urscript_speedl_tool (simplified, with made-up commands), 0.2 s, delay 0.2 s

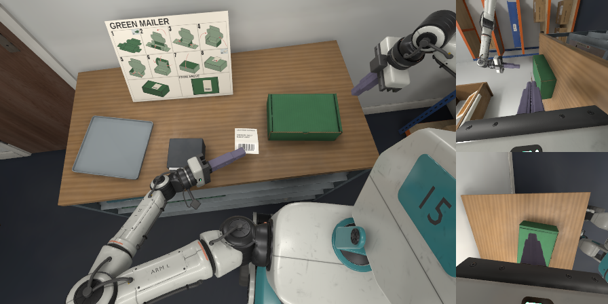R 374 633 443, -13 98 14, -5 14 -99, 0. L 5 690 264, 88 12 46, -8 99 -10, 0. Base. Camera 819, -5 93 36, 100 5 0

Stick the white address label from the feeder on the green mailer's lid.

right: speedl(in_tool([-0.124, -0.061, 0.039, 0.00, 0.00, 0.00]), a=5)
right: rq_move(255)
left: speedl(in_tool([0.004, -0.033, 0.253, -0.02, 0.02, -0.04]), a=5)
left: rq_move(255)
set_base([0.000, 0.000, 0.00])
